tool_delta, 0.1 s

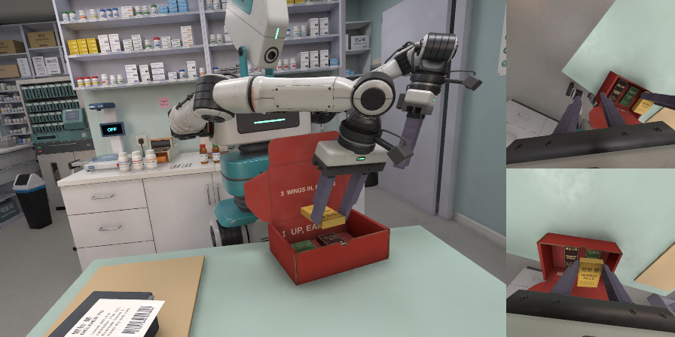R 140 249 540, -20 93 31, -94 -9 -33, 56. L 350 181 662, -23 97 4, -60 -11 -79, 46. Base. Camera 1242, -2 24 97, 100 9 0

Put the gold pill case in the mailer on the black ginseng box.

R491457511501500504497 L500500500 B500500500
